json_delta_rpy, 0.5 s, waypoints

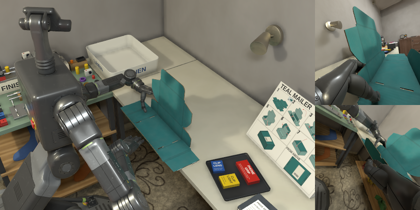R 245 -83 753, 12 12 -99, 69 70 17, 42, tips 54 91 68, 27 144 97, 4 152 104, -17 145 97, -39 124 84. L 507 139 781, -12 -66 -74, -60 64 -47, 75, tips 26 -5 123, 21 -95 125, 4 -94 125, -12 -95 122, -28 -95 107. Base. Camera -192 -1135 1894, 39 69 -60, 86 -51 -2

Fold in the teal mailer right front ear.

{"right": {"position": {"x": 5.9, "y": -108.0, "z": 10.0}, "rotation": {"roll": -4.8, "pitch": 4.9, "yaw": 2.8}, "grip": 0.43, "thumb": {"thumb_x": 0.2, "thumb_y": 0.0, "thumb_z": 0.7}, "index": {"index_x": 0.1, "index_y": 0.0, "index_z": -0.3}, "middle": {"middle_x": 0.0, "middle_y": 2.5, "middle_z": -3.9}, "ring": {"ring_x": 0.0, "ring_y": 0.0, "ring_z": -0.1}, "little": {"little_x": 0.1, "little_y": -0.3, "little_z": -0.1}}, "left": {"position": {"x": -5.2, "y": -3.2, "z": -16.9}, "rotation": {"roll": -0.6, "pitch": -0.7, "yaw": -0.1}, "grip": 0.94, "thumb": {"thumb_x": -14.6, "thumb_y": 16.1, "thumb_z": -3.5}, "index": {"index_x": 1.0, "index_y": 1.5, "index_z": 0.0}, "middle": {"middle_x": 0.0, "middle_y": 0.3, "middle_z": 0.0}, "ring": {"ring_x": 0.0, "ring_y": -0.6, "ring_z": 0.0}}, "base": {"forward": 0.0, "left": -0.1, "turn_left": 0.0}}
